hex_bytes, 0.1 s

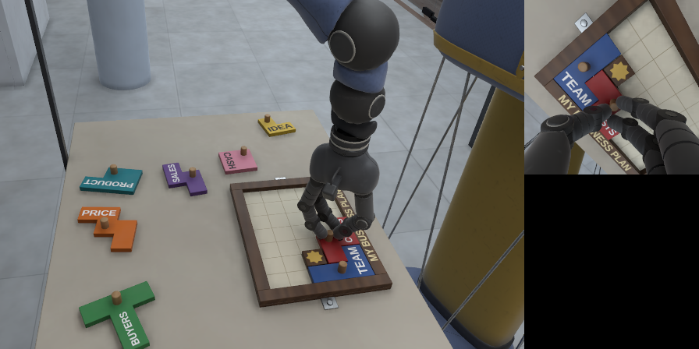R 163 577 608, 3 100 3, -88 1 48, 0, tips 0 -11 177, 15 16 178, -15 4 175. Camera 620, 4 61 79, 100 -6 0

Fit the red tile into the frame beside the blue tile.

8007FF800800800800FFF8007CA811800824804800823812
